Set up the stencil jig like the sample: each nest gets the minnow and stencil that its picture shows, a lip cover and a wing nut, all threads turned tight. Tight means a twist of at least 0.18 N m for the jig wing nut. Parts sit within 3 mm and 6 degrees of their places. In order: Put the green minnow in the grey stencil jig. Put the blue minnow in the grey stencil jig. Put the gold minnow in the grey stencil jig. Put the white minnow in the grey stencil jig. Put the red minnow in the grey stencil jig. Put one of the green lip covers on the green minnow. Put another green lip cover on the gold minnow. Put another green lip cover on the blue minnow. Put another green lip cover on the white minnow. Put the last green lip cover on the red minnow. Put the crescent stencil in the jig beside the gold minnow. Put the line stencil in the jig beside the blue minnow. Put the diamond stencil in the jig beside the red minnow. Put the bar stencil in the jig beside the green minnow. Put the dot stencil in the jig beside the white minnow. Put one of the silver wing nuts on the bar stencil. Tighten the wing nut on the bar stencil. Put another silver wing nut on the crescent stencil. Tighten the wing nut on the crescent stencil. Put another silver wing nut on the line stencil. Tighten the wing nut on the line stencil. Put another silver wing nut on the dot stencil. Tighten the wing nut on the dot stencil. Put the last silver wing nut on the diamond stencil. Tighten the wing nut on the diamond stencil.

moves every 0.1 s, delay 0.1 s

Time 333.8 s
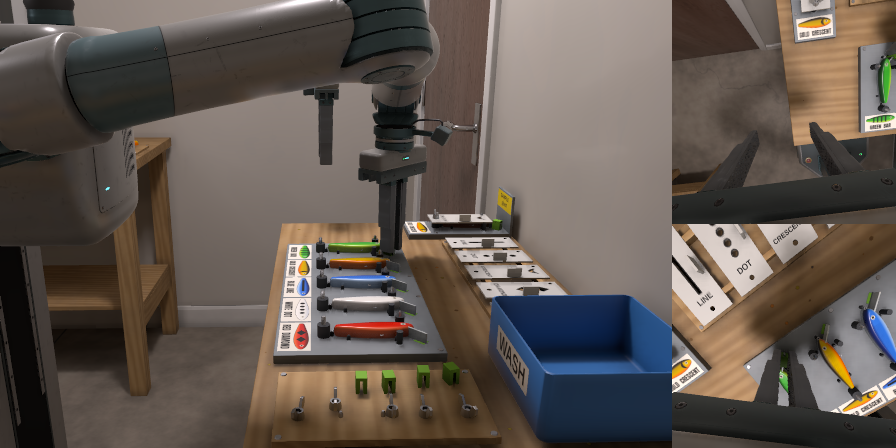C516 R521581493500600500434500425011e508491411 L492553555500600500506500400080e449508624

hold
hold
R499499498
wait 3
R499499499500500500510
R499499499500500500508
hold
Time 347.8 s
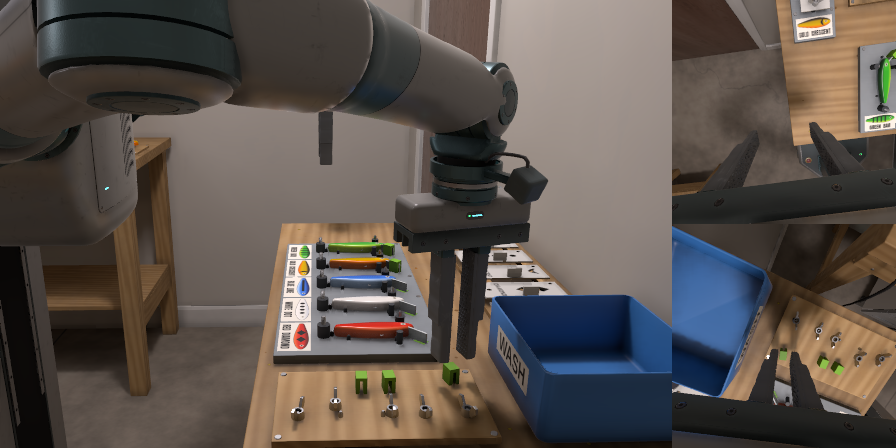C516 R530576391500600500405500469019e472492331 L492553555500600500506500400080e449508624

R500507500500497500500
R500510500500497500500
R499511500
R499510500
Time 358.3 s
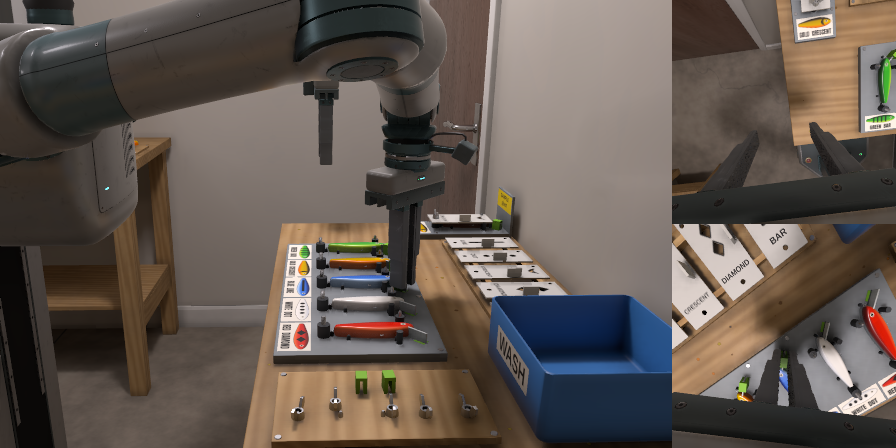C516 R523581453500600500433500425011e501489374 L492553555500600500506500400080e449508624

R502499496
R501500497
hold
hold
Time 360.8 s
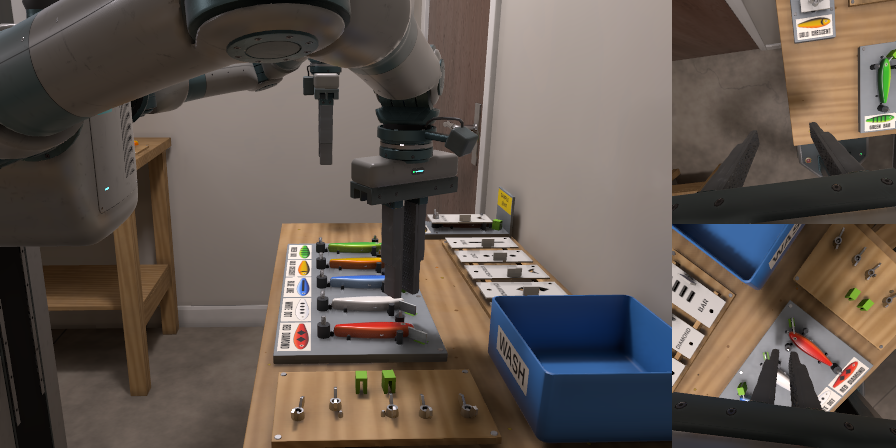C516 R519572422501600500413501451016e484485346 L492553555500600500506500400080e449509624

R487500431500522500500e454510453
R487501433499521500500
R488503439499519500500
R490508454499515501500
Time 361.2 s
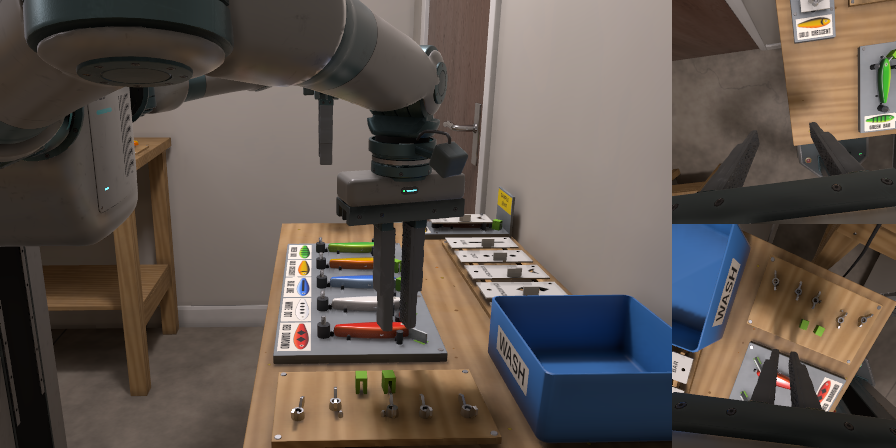C516 R515572399500600501403501474016e468488329 L492553555500600500506500400080e449509624

R494511471499510500500
R497509486499505500500
hold
R499502499500501500500
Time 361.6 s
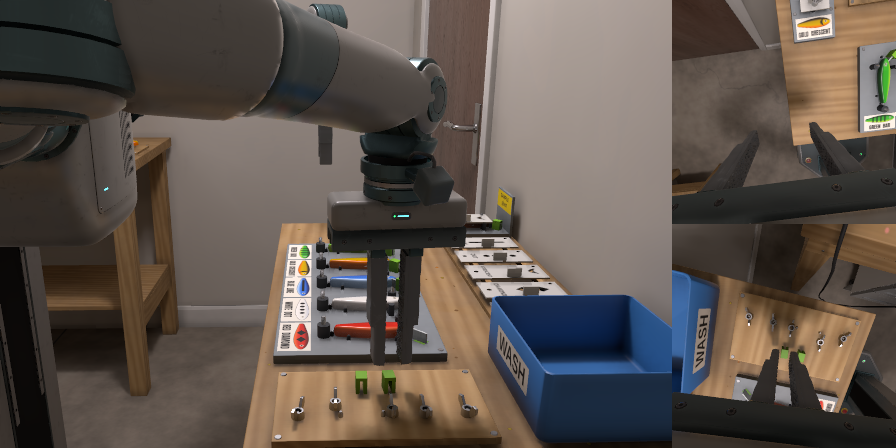C516 R513575387500600500401500488016e460492322 L492553555500600500506500400080e449509624

hold
hold
hold
R499499500
hold
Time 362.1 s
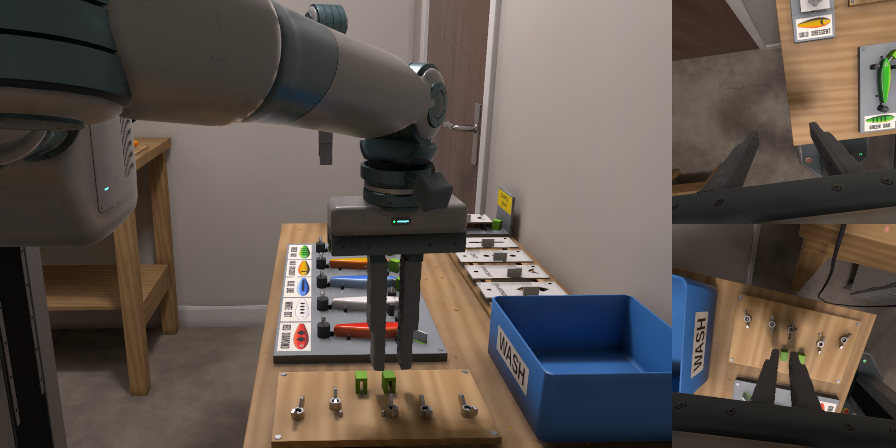C516 R513576387500600500401500489016e460493322 L492553555500600500506500400080e449509624

R499498501
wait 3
R498503500500498500500
R498507500500497500500
R498511500500497500500
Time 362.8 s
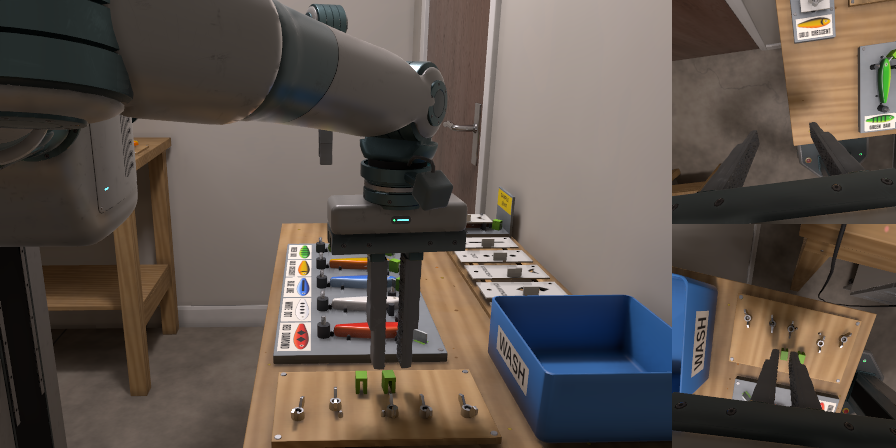C516 R513576387500600500401500488016e460493322 L492553555500600500506500400080e449509624

R499512500
R499510500
R499508500
R499505500
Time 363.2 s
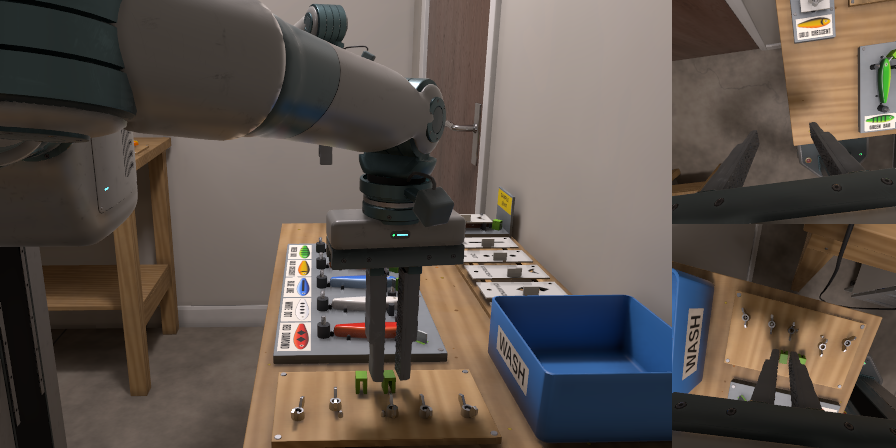C516 R513580387500600500401500486016e460495322 L492553555500600500506500400080e449509624

hold
hold
hold
R499499500500500500494
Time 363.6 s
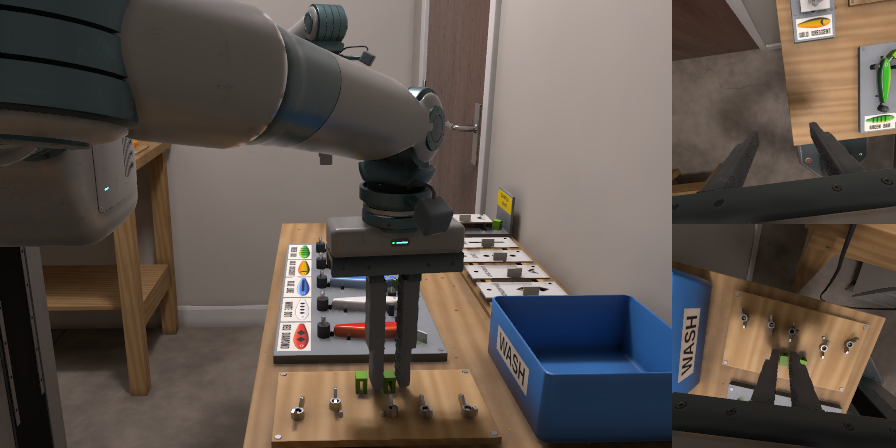C516 R512581387500600500401500486016e461495322 L492553555500600500506500400080e449509624

hold
hold
R499499500500500500496
hold
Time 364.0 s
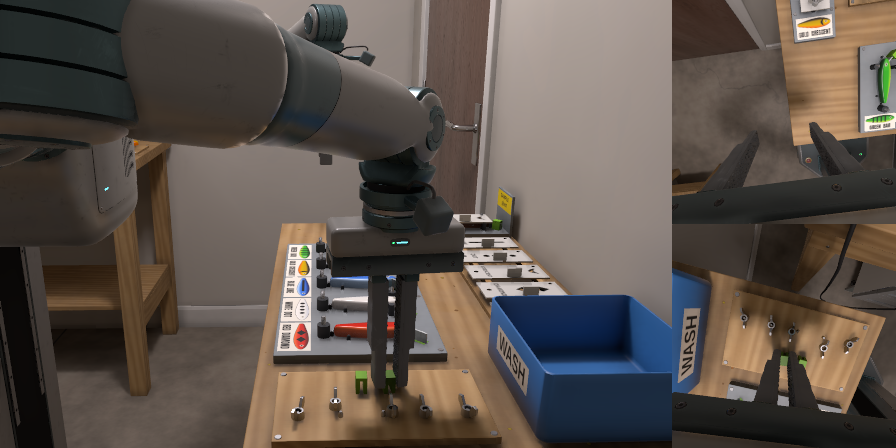C516 R512581387500600500401500486012e461495322 L492553555500600500506500400080e449509624

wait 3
R499492500
R500484502500499500500
R502474510500494500500e506484508
R504469521500488500500
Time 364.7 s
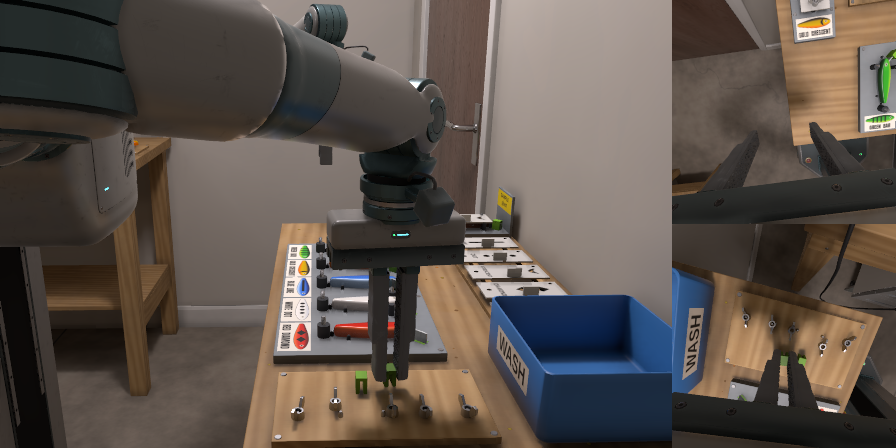C516 R513578387500600500401500485011e460495322 L492553555500600500506500400080e449509624

R508474536499482500500
R511485548499478500500
R514493556500476500500
R514498559501476500500e543490542
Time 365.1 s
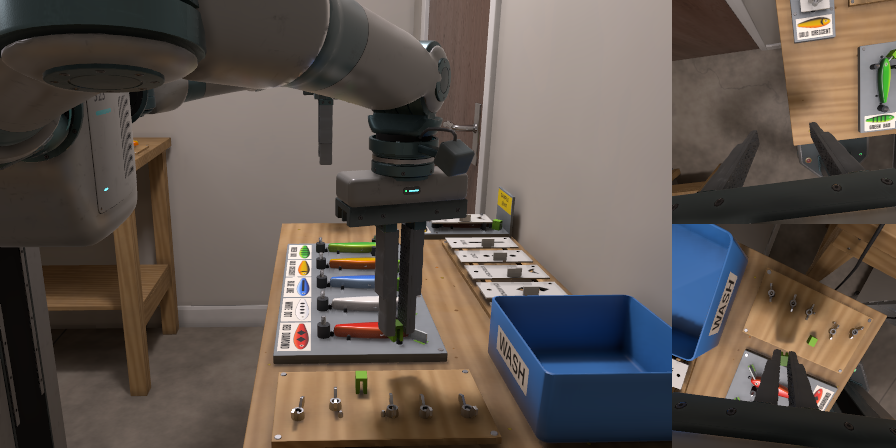C516 R516571399500600499406499465011e467488328 L492553555500600500506500400080e449509624

R514499560501476500500
R514499559501476499500
R513501558501476499500
R513503554501478499500
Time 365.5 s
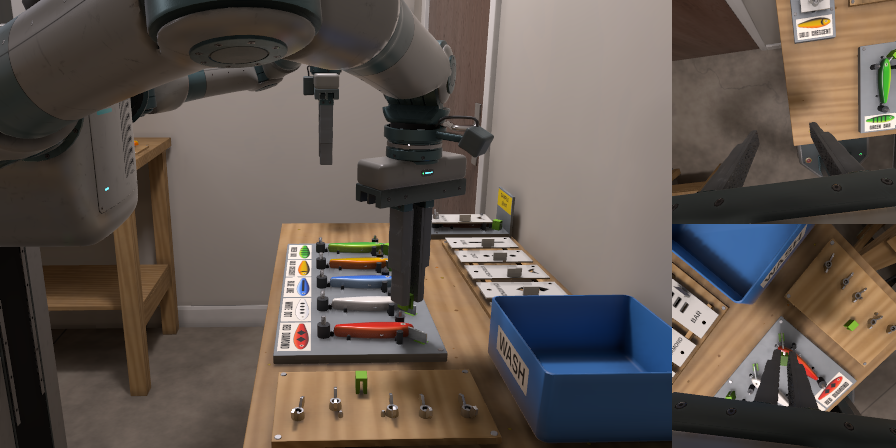C516 R521571419500600500419499441011e481485343 L492553555500600500506500400080e449509624

R509508541500482500500e527503537
R506511526500488500500e518504525
R502509512501493500500
R500505504
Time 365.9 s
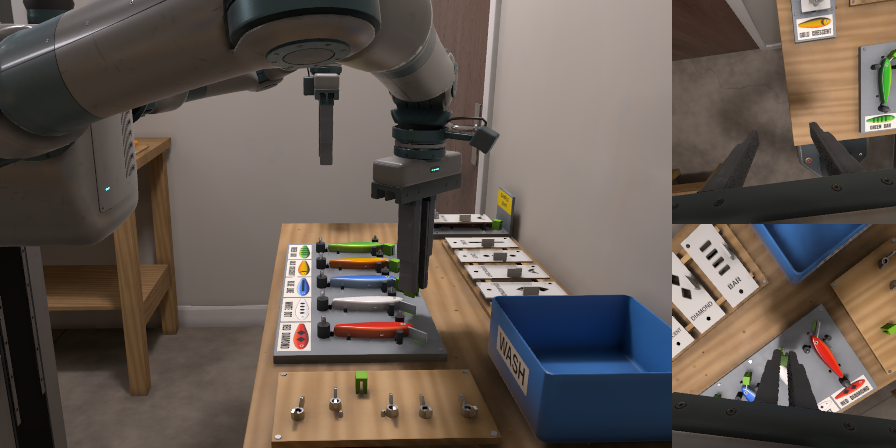C516 R524574432500600499432499426011e491486356 L492553555500600500506500400080e449509624

hold
R499500500
hold
hold
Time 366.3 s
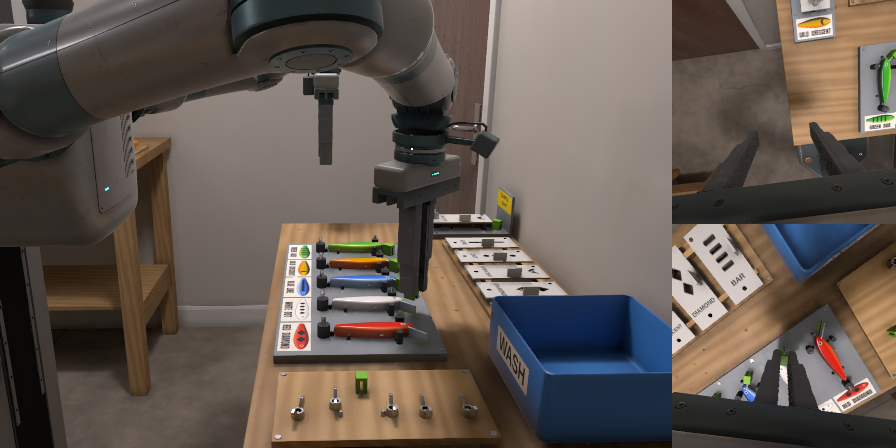C516 R524575433500600500434500425011e492486356 L492553555500600500506500400080e449509624

R499502499
R499505499
R499508499
R499509500
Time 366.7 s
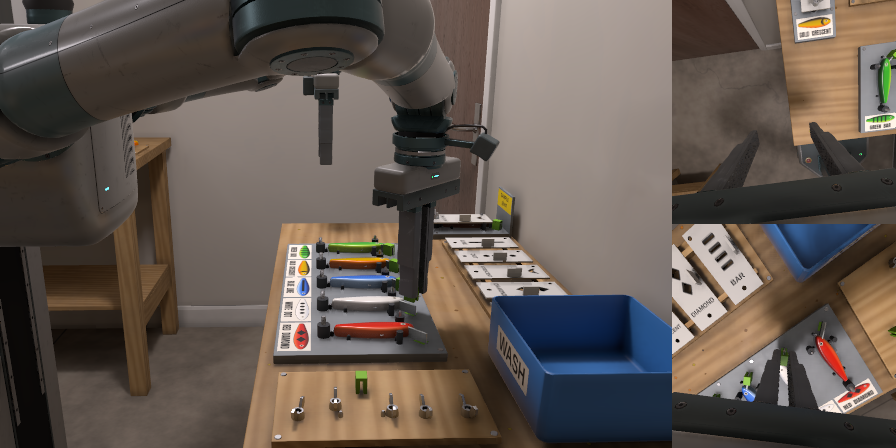C516 R524576433500600500434500425011e492487356 L492553555500600500506500400080e449509624

R499509500500500499500
R499509500
R499508499
R499506499
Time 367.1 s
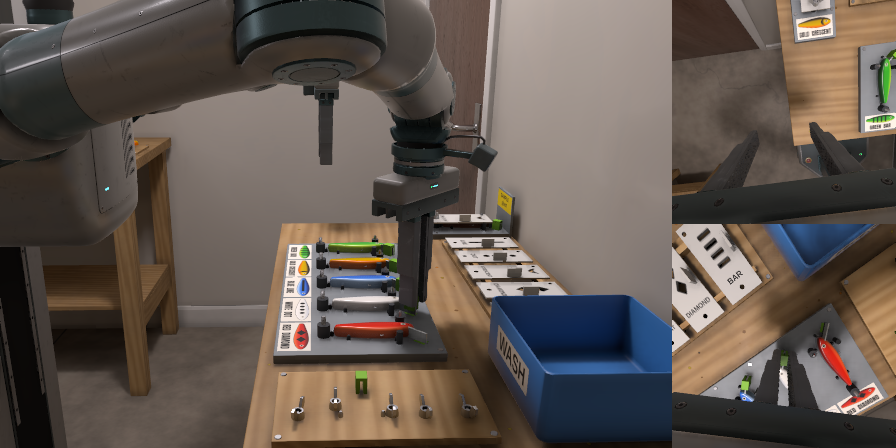C516 R524579433500600500434500425011e492489357 L492553555500600500506500400080e449509624

hold
hold
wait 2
R499499499500500500510
R499499499500500500508
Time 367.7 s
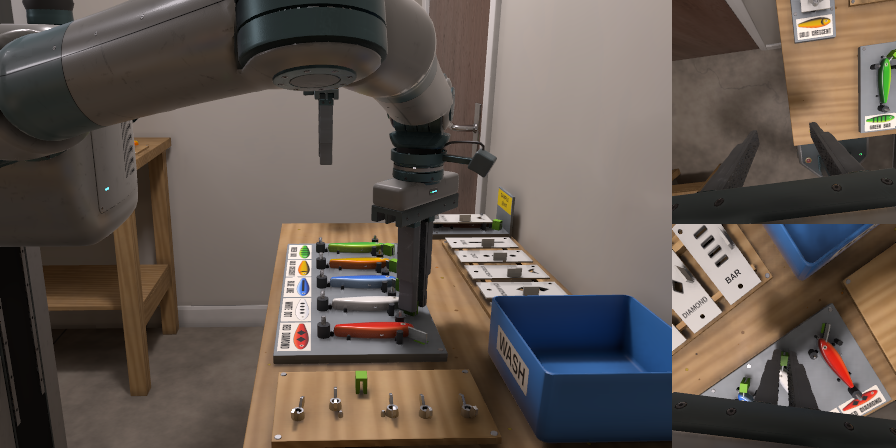C516 R524580433500600500434500425011e493490357 L492553555500600500506500400080e449509624

hold
hold
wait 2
R499492500
R498485498500501500500
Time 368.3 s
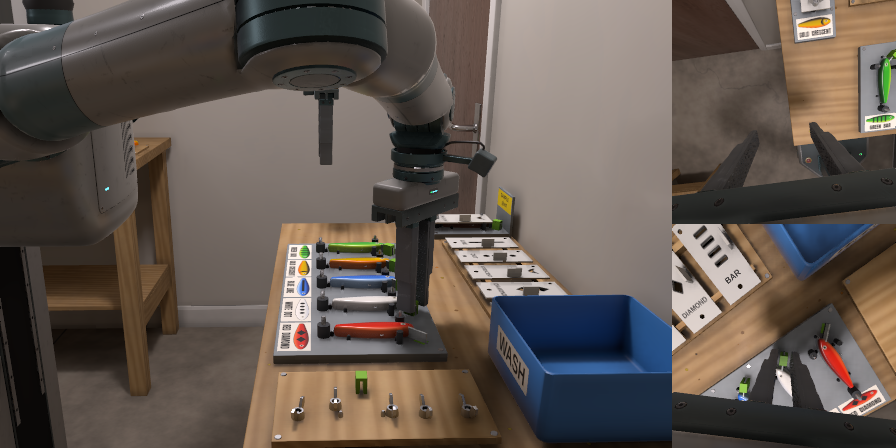C516 R524580433500600500434500425019e493490357 L492553555500600500506500400080e449509624

R495478490500506500500
R490476480500512500500
R486482467500518500500e478490473
R482489459500521500500e473494466
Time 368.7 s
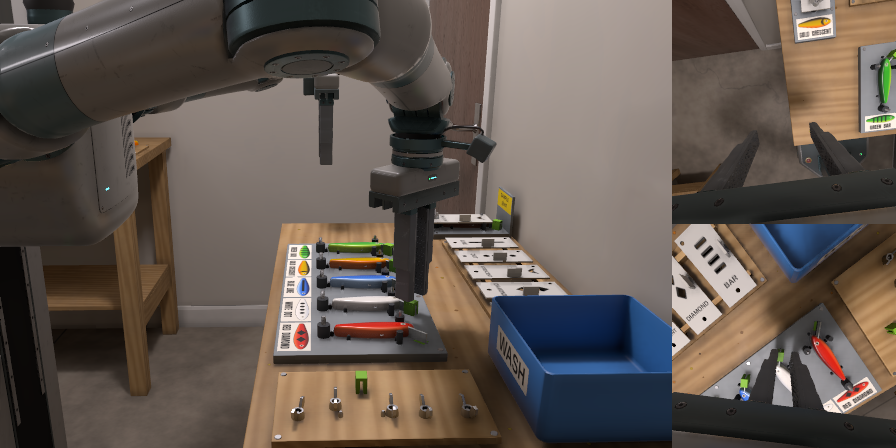C516 R523575430500600500430500429019e490487354 L492553555500600500506500400080e449509624

R480496454500523500500e470499462
R480498452500524500500e468503461
R480499452500524501500e466505461
R479499452500524501500e465506464
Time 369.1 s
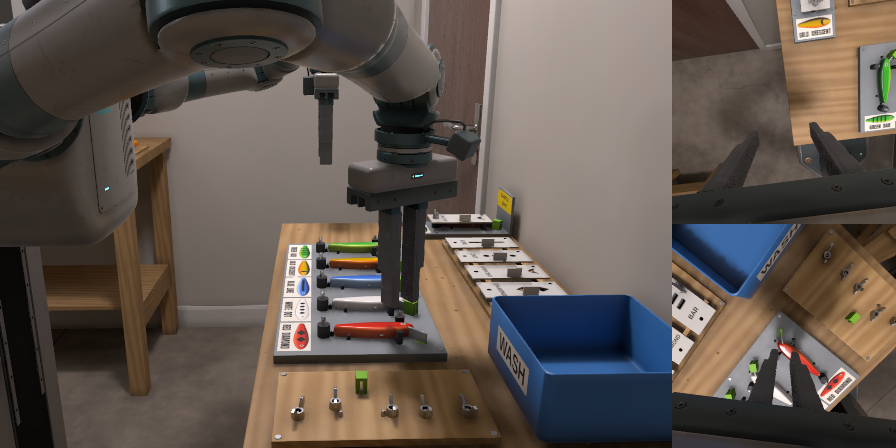C516 R517572416501600500414501449019e480485341 L492553555500600500506500400080e449508624

R479500452500524500500
R479500452499524500500
R479501453499524500500
R480503455500523501500
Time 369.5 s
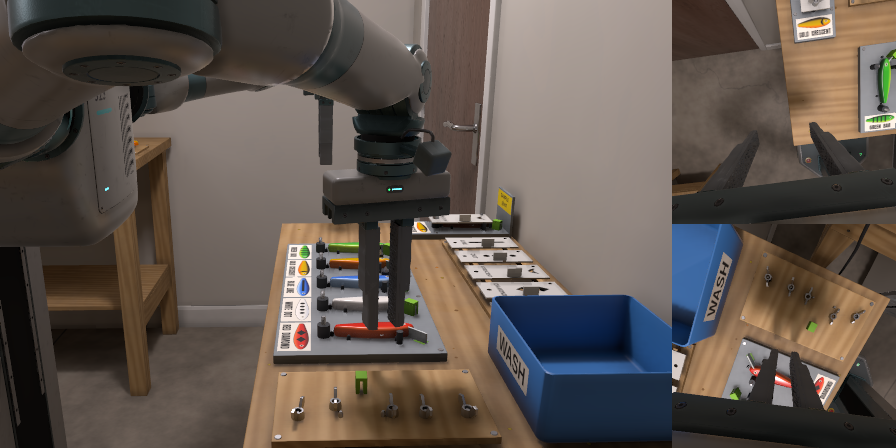C516 R511572400501600500403501474019e467488328 L492553555500600500506500400080e449509624

R485508466500519500500
R490511477500513500500
R494510489499508500500
hold
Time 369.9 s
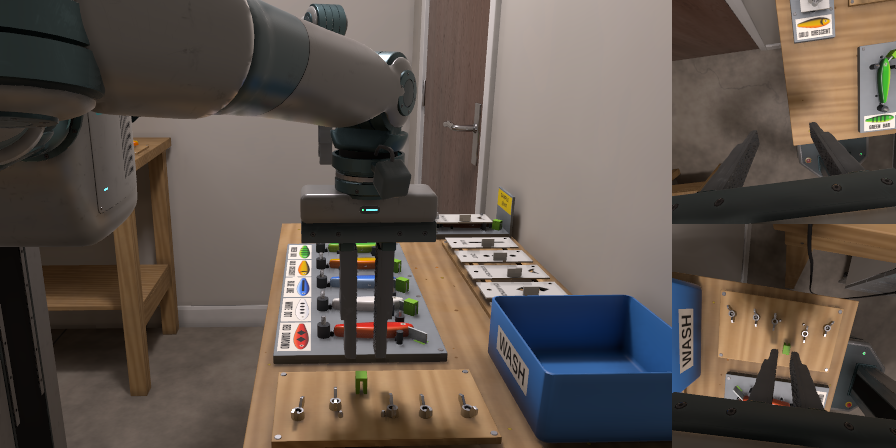C516 R506574388500600501400500497019e456493320 L492553555500600500506500400080e449509624

hold
R499499500500500500500
R499499500
hold
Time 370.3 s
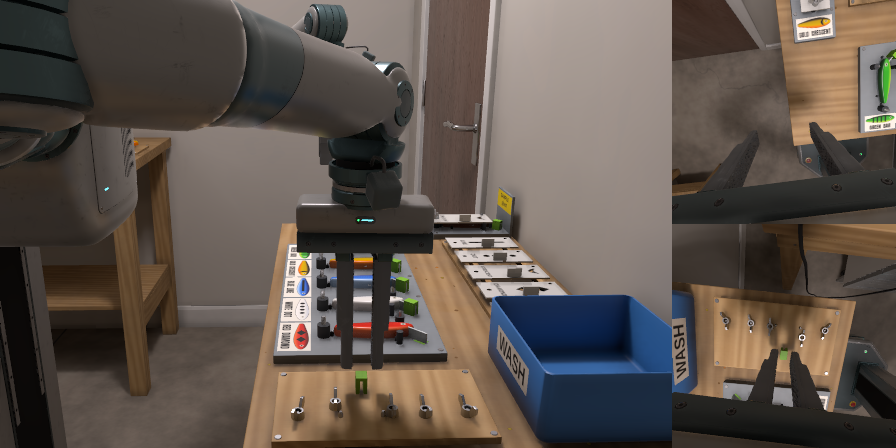C516 R505576387500600500400500500019e456494319 L492553555500600500506500400080e449509624

R499501500500499500500
R499505499500497500500
R499509499500496500500e503500502
R499511499
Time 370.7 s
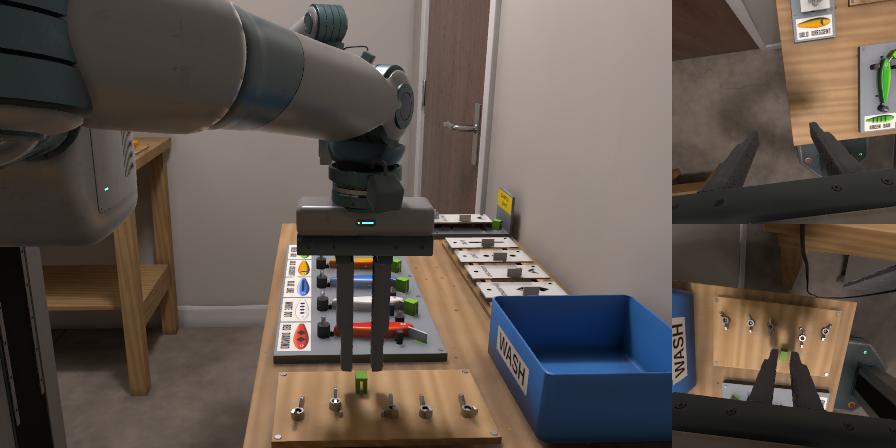C516 R505577387500600500400500498019e456494319 L492553555500600500506500400080e449509624

R499510500
R499509500
R499506500
R499504500
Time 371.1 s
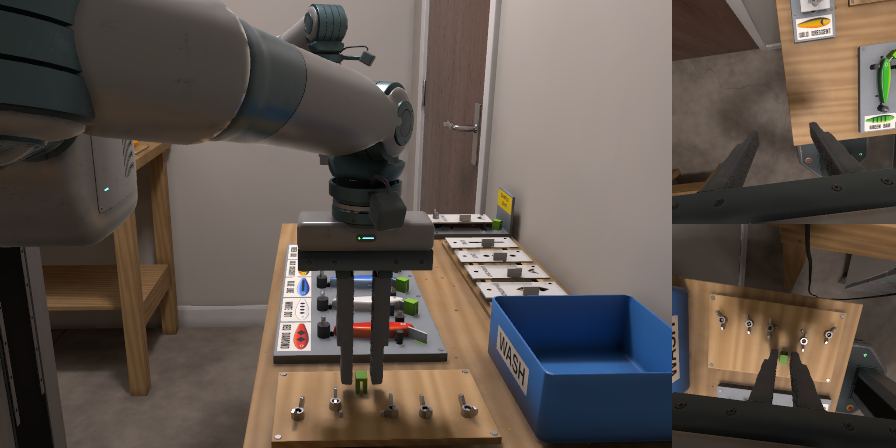C516 R505581386500600500400500496019e456494319 L492553555500600500506500400080e449509624

hold
hold
hold
R499499500500500500494
hold
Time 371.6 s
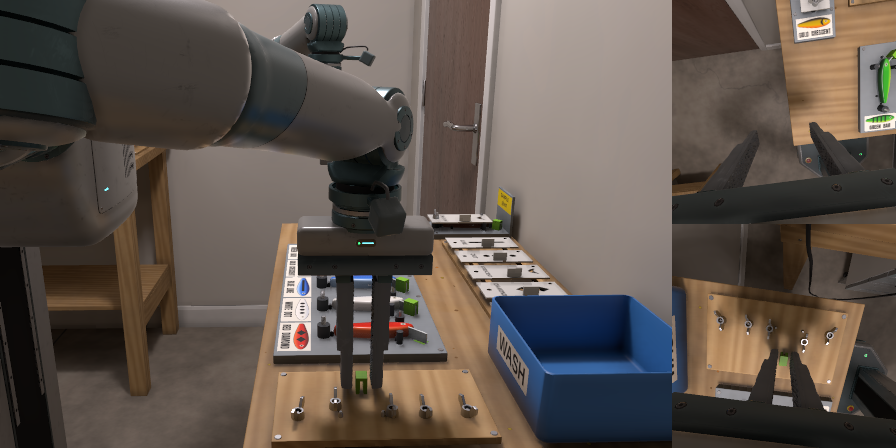C516 R505581386500600500400500496019e456495319 L492553555500600500506500400080e449509624

R499499500500500500495
R499499500500500500495
hold
hold
R499499500500500500496
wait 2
R499493500
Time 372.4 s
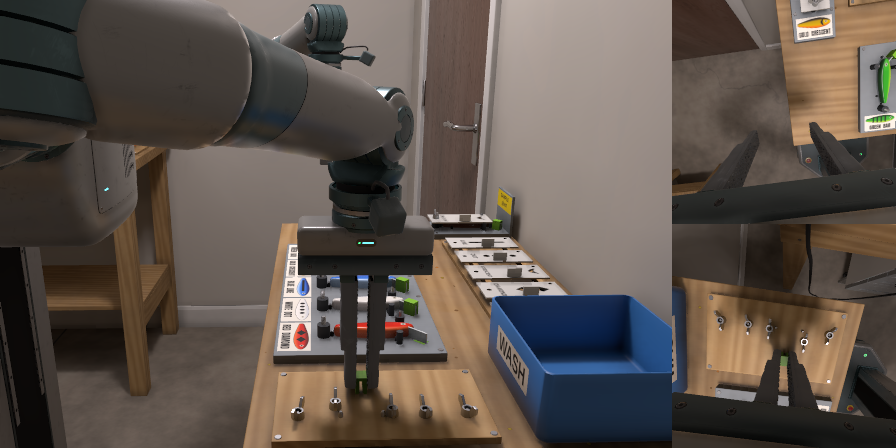C516 R505581386500600500400500496011e456495319 L492553555500600500506500400080e449509624

R500486500500499500500
R501477503500494500500
R504472507500489500500
R510475514500484500500
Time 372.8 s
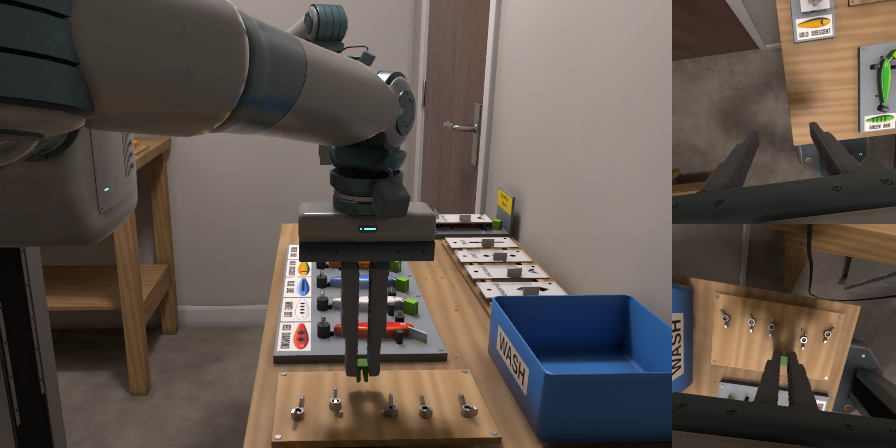C516 R505577387500600500400500493011e456494319 L492553555500600500506500400080e449509624

R515482521500480500500
R519490526500478500500e528488521
R520495528500477499500e530487525
R520498529500477499500e530491525
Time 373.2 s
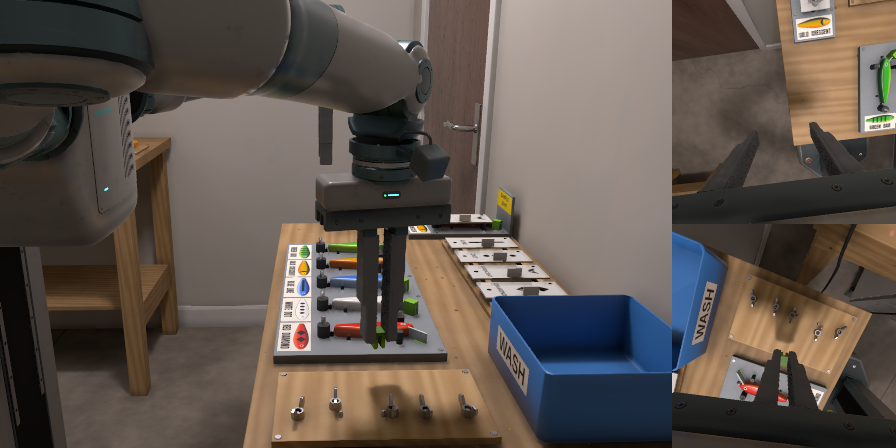C516 R511571394499600500404499471011e462490324 L492553555500600500506500400080e449509624

R520499528500477499500e530494526
R521499528500477500500e529497525
R521500528500478500500e528496526
R521502529501478500500
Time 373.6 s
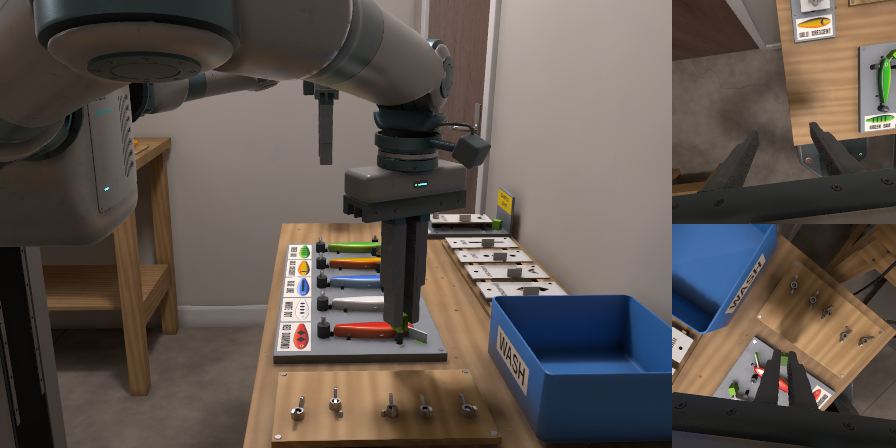C516 R518571403500600500415500447011e471487332 L492553555500600500506500400080e449509624

R520504528501478499500
R515507521500481499500
R510511513500486499500
R504509506
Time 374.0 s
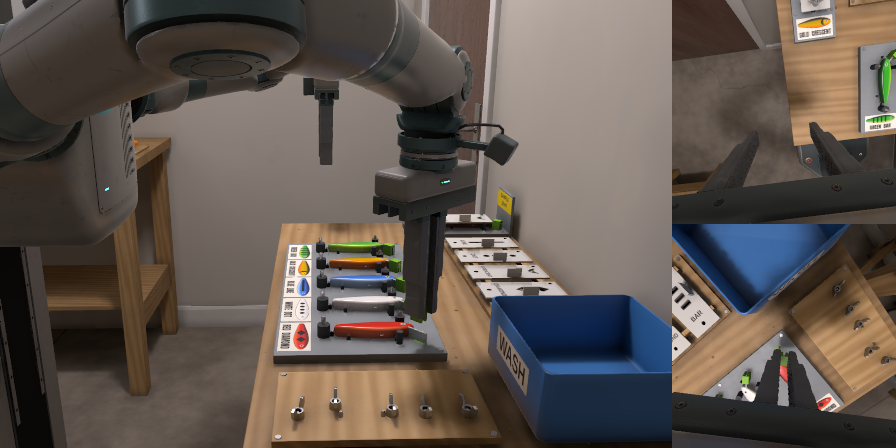C516 R524573411500600500430500428011e479487340 L492553555500600500506500400080e449509624

hold
hold
hold
hold
R499502500
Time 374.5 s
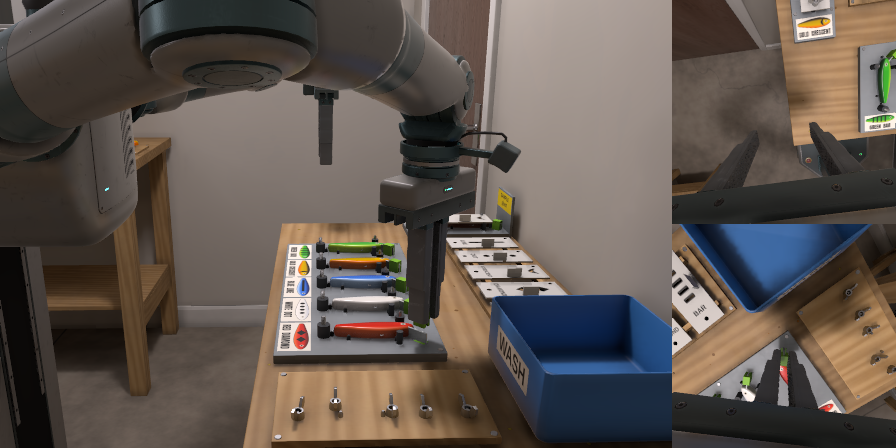C516 R525575412500600500433500425011e481488341 L492553555500600500506500400080e449509624

R499504500
R499507500
R499508500
R499509499
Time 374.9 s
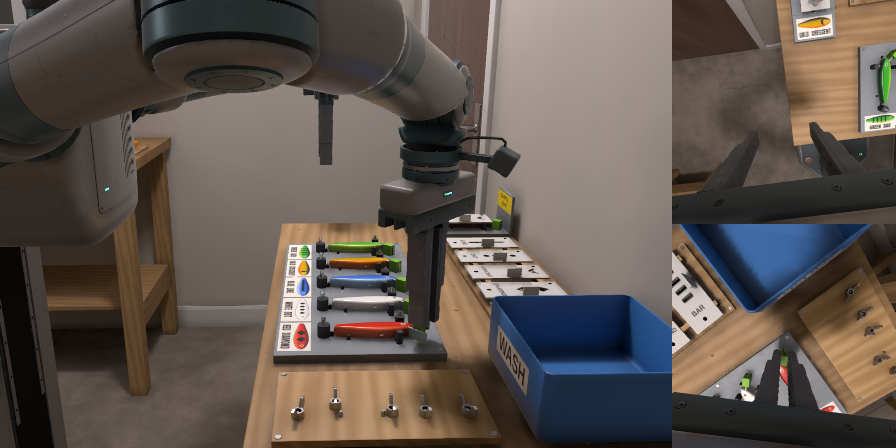C516 R525577413500600500433500425011e482489342 L492553555500600500506500400080e449509624

R499509499
R499508499
R499506500
R499504500
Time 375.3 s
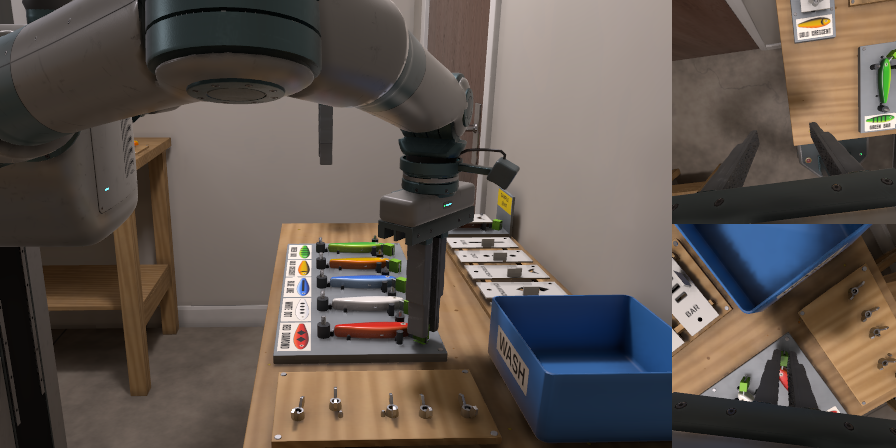C516 R525580412500600500433500425011e482491342 L492553555500600500506500400080e449509624

hold
hold
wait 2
R499499499500499500510
R499499499500499500508
